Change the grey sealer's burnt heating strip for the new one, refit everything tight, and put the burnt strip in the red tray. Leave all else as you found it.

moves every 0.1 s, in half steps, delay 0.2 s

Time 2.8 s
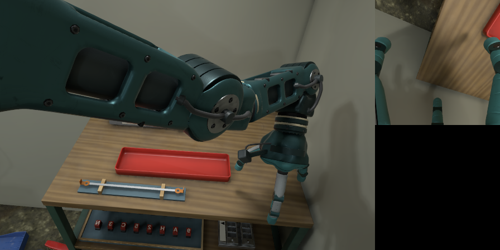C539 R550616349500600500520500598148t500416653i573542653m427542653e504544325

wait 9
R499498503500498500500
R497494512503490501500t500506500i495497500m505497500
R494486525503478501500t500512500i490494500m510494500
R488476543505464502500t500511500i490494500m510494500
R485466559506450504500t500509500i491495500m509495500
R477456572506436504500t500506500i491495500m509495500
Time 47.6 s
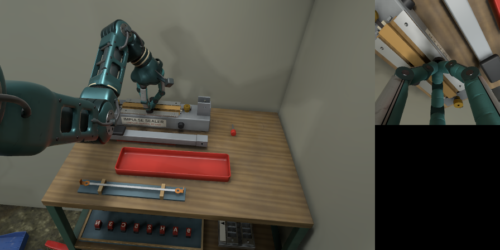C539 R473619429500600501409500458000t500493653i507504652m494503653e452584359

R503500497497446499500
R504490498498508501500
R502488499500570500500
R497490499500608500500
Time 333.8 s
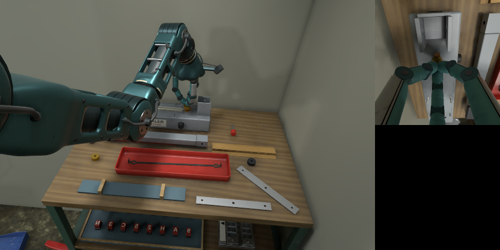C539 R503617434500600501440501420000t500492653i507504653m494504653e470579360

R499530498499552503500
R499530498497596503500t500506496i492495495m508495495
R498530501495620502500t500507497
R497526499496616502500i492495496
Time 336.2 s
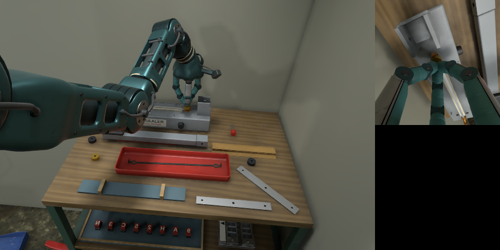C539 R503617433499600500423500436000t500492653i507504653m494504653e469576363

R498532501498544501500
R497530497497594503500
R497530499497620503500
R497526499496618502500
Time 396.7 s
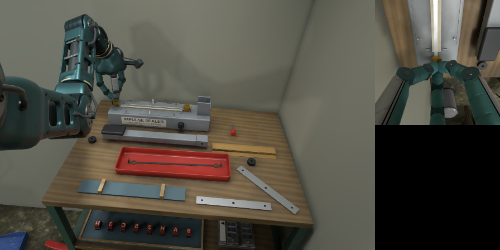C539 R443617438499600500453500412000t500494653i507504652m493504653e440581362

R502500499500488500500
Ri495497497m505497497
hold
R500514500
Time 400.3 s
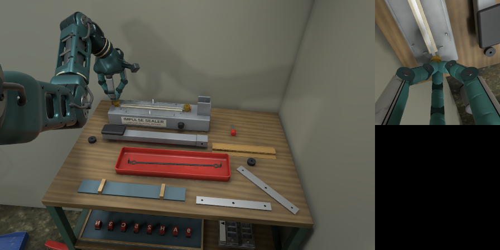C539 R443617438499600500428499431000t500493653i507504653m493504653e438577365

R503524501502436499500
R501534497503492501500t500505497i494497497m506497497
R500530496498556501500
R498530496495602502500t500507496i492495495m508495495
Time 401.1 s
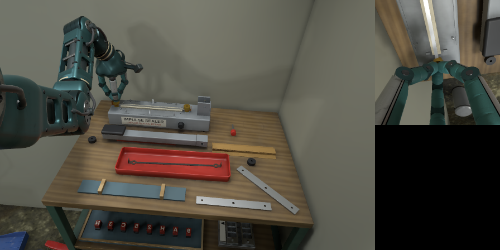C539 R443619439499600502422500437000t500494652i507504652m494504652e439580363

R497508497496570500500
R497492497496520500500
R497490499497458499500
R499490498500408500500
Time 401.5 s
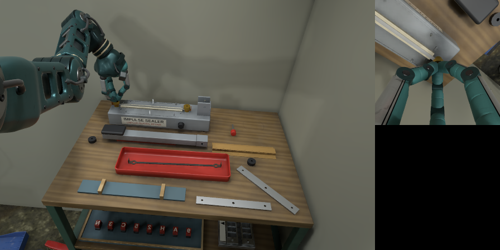C539 R443619438499600501400499493000t500493653i507504653m493504653e436566372

R502494495500384500500
R505496496502378499500
R504500498502376499500
R503506501502384499500
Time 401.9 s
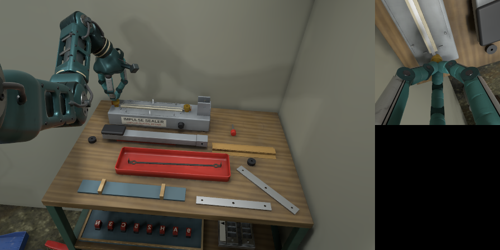C539 R443617438499600500425499434000t500493653i507504653m493504653e438577365

R501522502502426499500
R500536500500480500500t500505497i494497497m506497497
R498530496498544501500i495497497m505497497
R498530496496594502500t500507497i492495496m509495496
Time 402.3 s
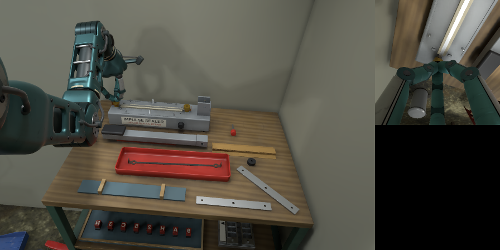C539 R443619439500600501481501402000t500494653i507504653m493504653e444584359

R499530498494620501500
R499530498494626501500
R497530499494622501500
R497528499496616500500
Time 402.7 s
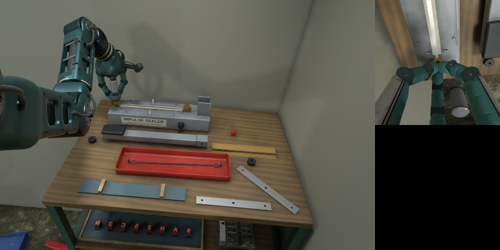C539 R443619438499600502425501433000t500494653i507504653m493504653e440580362

R499514498496580500500
R499494498
R497490499497470499500
R499490498499414498500
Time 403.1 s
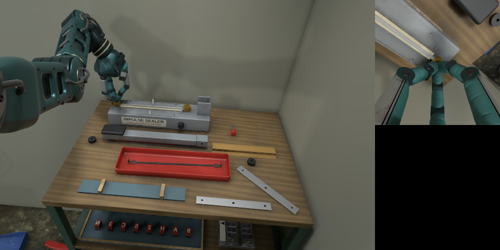C539 R443619438499600501400499493000t500494653i507504653m493504653e436566372

R501494493500384500500m509495495
R502496495502378499500i491495495
R502500499502378499500
R503504501500380500500
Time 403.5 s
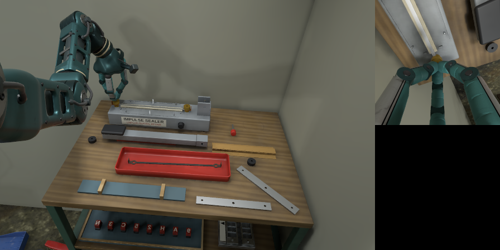C539 R443617438499600500422499437000t500493653i507504653m493504653e438576366

R503518501500418500500
R502534499t500506497i493496496m507496496
R499532498500532500500i494497497m506497497
R498530496498586501500t500507496i491495495m509495495
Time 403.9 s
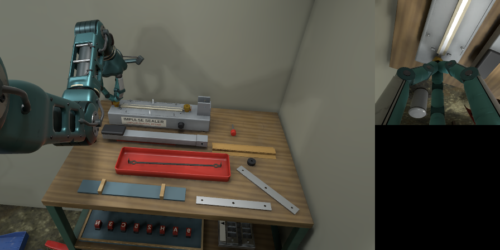C539 R443619439500600500480500402000t500494653i507504653m493504653e443584360

R499530498494618501500
R499530498494626501500
R499530498496624500500
R497530499496618500500
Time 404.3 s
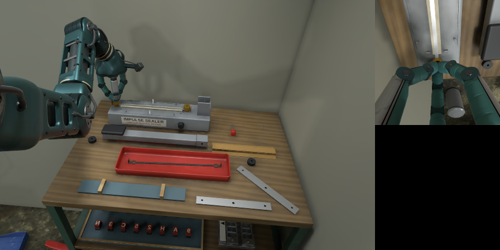C539 R443619438499600501428500430000t500494653i507504653m494504653e440581362

R499516498496588500500
R499498498496544500500
R497490499497484499500
R499490498499424498500
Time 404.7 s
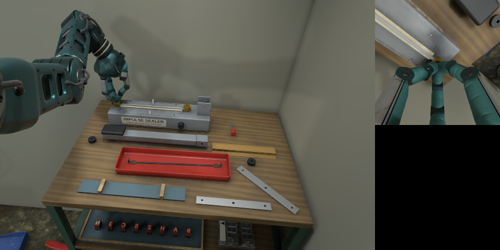C539 R443619438499600501400499492000t500493653i507504653m494504653e436567371

R501492493500390500500
R502496495500378500500
R502500499502376499500
R503502503502378499500
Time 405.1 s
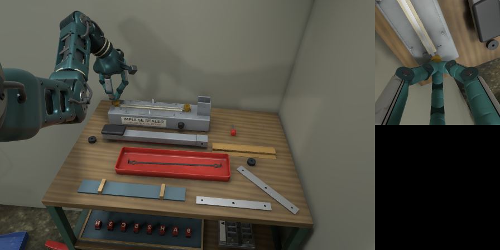C539 R443617438499600500419499441000t500493653i507504653m493504653e437575366

R503500503502408499500
R502498499502456499500
Rt500506498i494497497m506497497
hold
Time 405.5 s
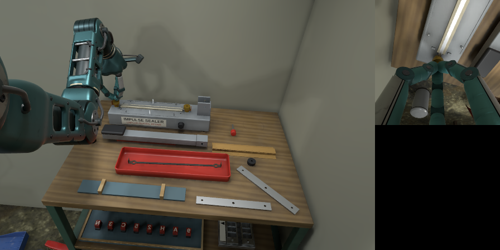C539 R443617439500600500480500402000t500493653i507504653m493504653e443584360

Rt500505497i495497497m505497497
Rt500505497
hold
R500502500
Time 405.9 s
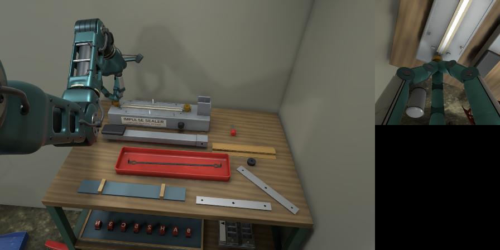C539 R443617438500600500481500402000t500493653i507504653m493504653e444584359

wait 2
R500504500
R500520500i495497497m505497497
R500536500498508501500
R499532498498548501500
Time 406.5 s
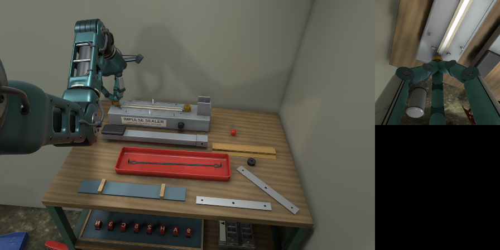C539 R443618438500600500481500402000t500493653i507504653m493504653e444584359

R499532498496594502500t500506497i492495496m508496496
R499532498494618501500t500507497
R499532498496624500500
R499532498496622500500
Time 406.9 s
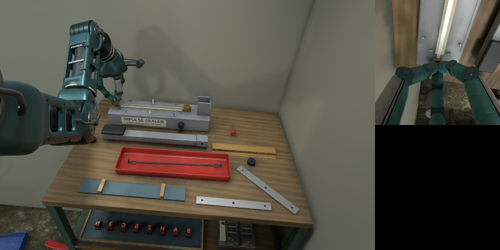C539 R443619438499600502451501413000t500494652i507504652m493504652e441582361

R499530498496616500500t500507497i491495496m509495496
R499514498496578500500
R499496498496530500500
R499490498496468500500
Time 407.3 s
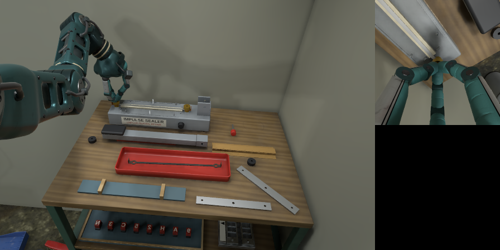C539 R443619438499600502402500480000t500494652i507504652m493504652e436569370

R499492498500414500500
R500496496501386502500
R503496497500378500500
R503498501502376499500
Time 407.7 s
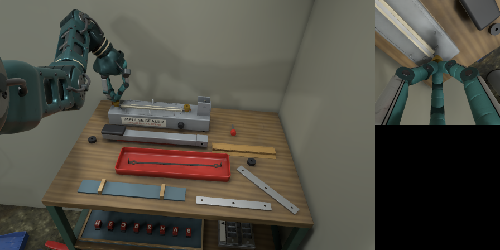C539 R443618439499600500406499466000t500493653i507504653m493504653e437572368

R503504501502380499500
R503518501502416499500
R502534499t500507497i493496496m507496496
R499532498498532501500t500506498i494497497m506497497
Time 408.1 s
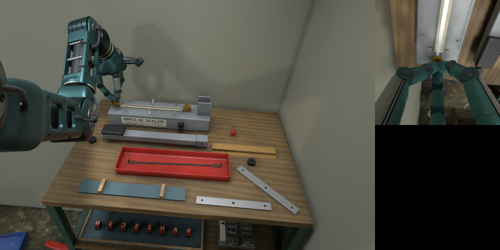C539 R443618438500600500466500406000t500493653i507504653m493504653e442583360

R498532496496588502500t500508496i492495495m508495495
R499532498495618502500
R499532498494626501500
R498532496494624501500
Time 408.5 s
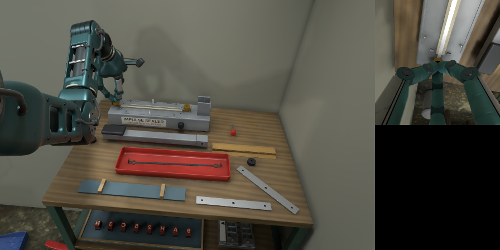C539 R443619438499600502455501411000t500493653i507504653m494504653e441583360

R497532497496618500500t500507497
R498518496496588500500
R497498497495544498500
R497492499496482500500
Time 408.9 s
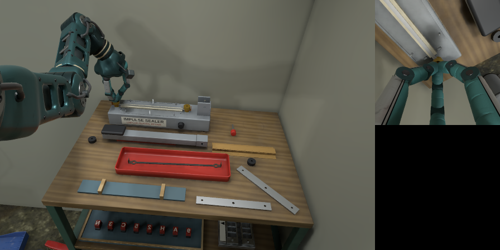C539 R444619438499600502403499476000t500494652i507504652m494504652e437570370

R499492498500424500500
R502494495502390499500
R502494495502378499500
R504498498500378500500
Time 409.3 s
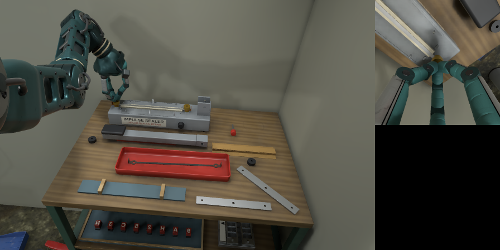C539 R443618439499600500405499470000t500493653i507504653m493504653e437572369

R503502501499378498500
R501514502502408499500
R500532500502456499500t500506497i494497497m506497497
R501534497500520500500
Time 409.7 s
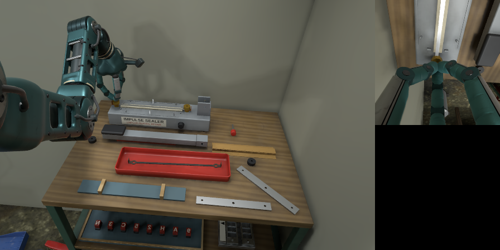C539 R443618438500600499463499407000t500493653i507504653m493504653e442583361

R500532496496578502500t500507497i492495496m508495496
R501532497495614502500
R498532496494624501500
R498532496494624501500
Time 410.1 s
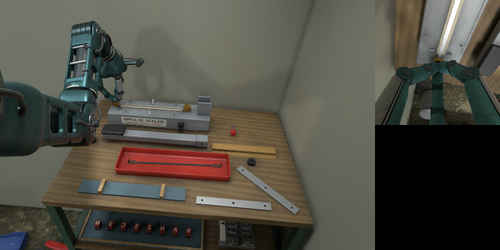C539 R443619438499600502458502409000t500494653i507504652m493504652e442583360

R498532496494620501500
R498522496496596500500
R498504496495552498500
R497492497495496498500
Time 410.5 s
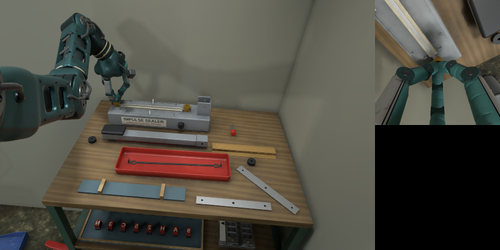C539 R443619439499600502404499472000t500494653i507504652m493504653e437571369

R499492498497436499500m509495495
R500492496500396500500i491495495
R502496495502380499500
R503498497502376499500
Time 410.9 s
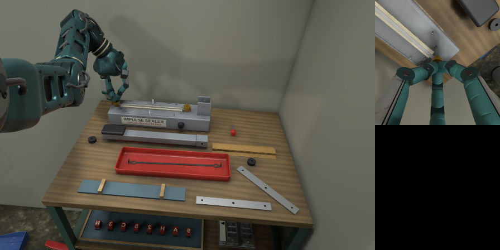C539 R443618439499600500403499474000t500493653i507504653m493504653e436570369

R504500500500376500500
R503510503500398500500
R501528502502446499500t500506497i494497497m506496497
R499536498500506500500
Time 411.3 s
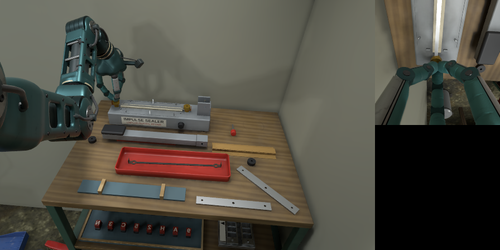C539 R443618438500600499459499409000t500493653i507504653m493504653e442583361

R498532496498568501500t500506497i493496496m507496496
R498532496495608502500t500507496i491495495m509495495
R498532496494624501500
R497532499494624501500
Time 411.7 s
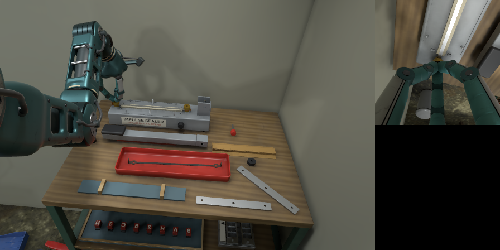C539 R443619438500600502462502407000t500494653i507504653m493504653e442583360

R497532499496620500500
R499526498496604500500
R499506498496562500500
R497492499496510500500
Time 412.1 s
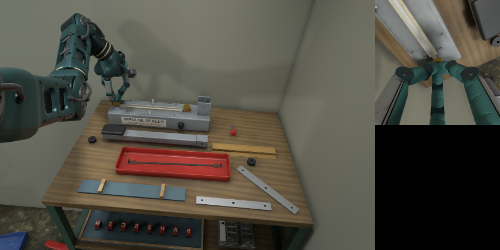C539 R443619438499600502405499468000t500494652i507504652m494504652e437572368

R497490499497448499500t500508497
R500492496501400497500
R501496493502380499500
R503498497502378499500
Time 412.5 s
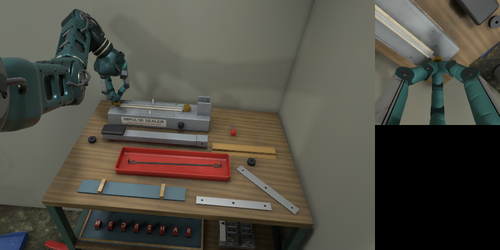C539 R443618439499600500403499478000t500493653i507504653m493504653e436569370

R503500501500378500500
R503508501500392500500
R503524501502436499500
R502536499502492499500t500505497i494497497m506497497
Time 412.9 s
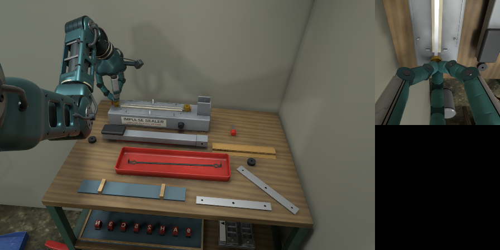C539 R443618438499600500454499411000t500493653i507504653m493504653e441582361

R498532496498556501500t500505498
R498532496495602502500t500507497i491495496m509495496
R499532498494622501500
R499532498494624501500
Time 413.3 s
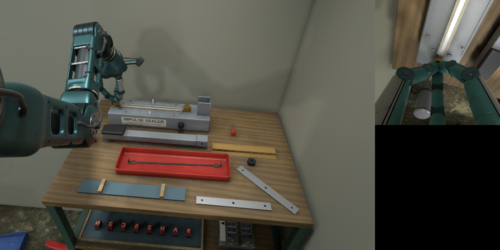C539 R443619438500600502466502406000t500493653i507504653m493504653e442584359

R499532498494620501500
R499530498496610500500
R499512498495572498500
R499496498496522500500
